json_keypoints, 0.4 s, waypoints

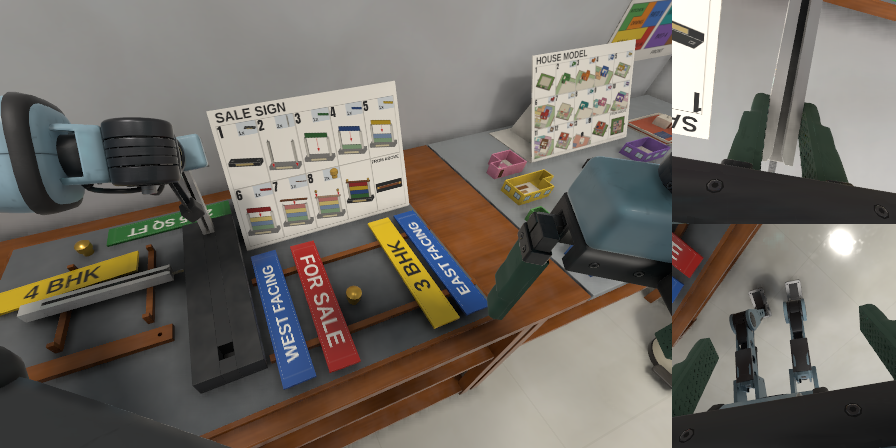R 341 -131 345, 0 1 -100, 0 -100 -1, 110. L 559 412 243, 66 49 -57, -59 80 0, 24. Base. Head 15 46. Camera 188 21 560, 67 18 -72, 26 -97 0
{"right": {"points": [340.3, -131.8, 464.8, 340.9, -66.0, 345.3, 340.8, -196.0, 344.4]}, "left": {"points": [480.4, 353.4, 312.4, 546.5, 429.2, 243.4, 572.4, 394.1, 243.5]}, "base": [0.0, 0.0, 0.000], "head": [0.262, 0.803]}

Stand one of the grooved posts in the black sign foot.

{"right": {"points": [340.6, -131.7, 464.8, 341.1, -65.9, 345.3, 341.0, -195.9, 344.4]}, "left": {"points": [480.4, 353.8, 310.4, 537.5, 441.6, 241.4, 581.3, 382.4, 241.6]}}
